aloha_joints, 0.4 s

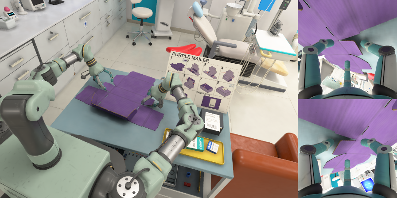R joints 83 21 -79 61 -106 86 102, 651 -60 37, 8 47 -88, 0 88 48, 76, tips 0 -46 146, 40 23 147, -40 23 146. L joints 83 32 -76 43 -106 102 66, 661 247 38, 5 -48 -87, 6 88 -48, 76, tips 0 46 146, 40 -23 147, -40 -23 147. Torso joints 330. Base. Camera -110 -294 809, 69 21 -69, 37 -92 9
[1.447, 0.551, -1.318, 0.756, -1.847, 1.777, 1.144, 0.54, 0.000, 0.046, 0.146, 0.040, -0.023, 0.147, -0.040, -0.023, 0.147, 1.443, 0.370, -1.379, 1.057, -1.842, 1.502, 1.777, 0.53, 0.000, -0.046, 0.146, 0.040, 0.023, 0.147, -0.040, 0.023, 0.146, 0.330, 0.000, 0.000, 0.000]

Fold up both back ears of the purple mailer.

[1.448, 0.542, -1.303, 0.793, -1.838, 1.769, 1.191, 0.53, 0.000, 0.045, 0.147, 0.040, -0.023, 0.147, -0.040, -0.023, 0.147, 1.447, 0.344, -1.364, 1.051, -1.836, 1.492, 1.799, 0.53, 0.000, -0.046, 0.146, 0.039, 0.023, 0.147, -0.040, 0.023, 0.146, 0.330, 0.000, 0.000, 0.000]
